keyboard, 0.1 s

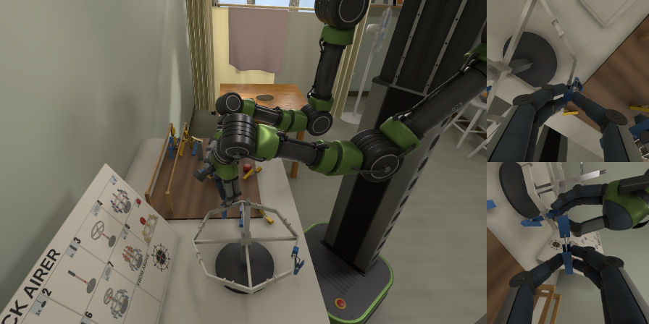R -79 492 640, -22 24 -94, -12 -97 -22, 7, tips 0 -12 145, 12 12 147, -12 12 146. L -33 518 546, 5 100 -4, -58 6 82, 4, tips 0 13 145, 12 -10 146, -12 -7 146. Base. Camera 662, 2 58 81, 100 -3 0

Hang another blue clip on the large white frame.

R> x7 L> d1 f3 x4
